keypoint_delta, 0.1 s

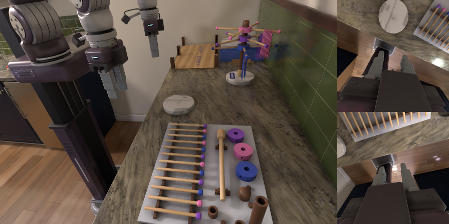R -165 230 462, 0 100 0, -28 0 -96, 38. L -78 226 755, 0 100 0, 7 0 -100, 43. Base. Camera 508, -6 57 82, 99 11 0

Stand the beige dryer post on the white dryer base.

R545524490511500485493500514 L512490502513500521484500479 B500500500
